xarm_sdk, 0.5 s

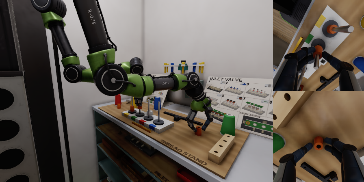R 546 -392 44, 0 0 -100, -79 61 0, 30, tips 0 -24 145, 12 23 146, -12 23 146. L 462 -62 112, -3 -1 -100, 86 50 -4, 15, tips 0 16 145, 12 -16 147, -12 -16 146. Base. Camera -43 -630 327, 63 75 -18, 76 -64 -1
right.set_servo_cartesian([545.7, -391.7, 43.8, 179.9, 0.1, -127.4])
right.set_gripper_position(204)
right.move_thumb(0.0, -24.1, 144.7)
right.move_index(11.5, 23.2, 146.2)
right.move_middle(-11.5, 23.2, 146.2)
left.set_servo_cartesian([461.9, -61.8, 111.8, -177.9, -0.3, 120.1])
left.set_gripper_position(103)
left.move_thumb(0.0, 16.3, 144.9)
left.move_index(11.5, -16.3, 146.6)
left.move_middle(-11.5, -16.0, 146.3)
base.move(0.0, 0.0, 0.0)

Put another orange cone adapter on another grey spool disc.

right.set_servo_cartesian([545.7, -391.9, 43.8, 179.8, 0.1, -127.4])
right.set_gripper_position(221)
right.move_thumb(0.0, -24.9, 144.8)
right.move_index(11.5, 23.8, 146.4)
right.move_middle(-11.5, 23.9, 146.4)
left.set_servo_cartesian([461.6, -62.2, 76.4, -178.0, 0.0, 120.1])
left.set_gripper_position(2)
left.move_thumb(0.0, 8.0, 141.8)
left.move_index(11.5, -8.2, 144.1)
left.move_middle(-11.5, -7.4, 143.4)
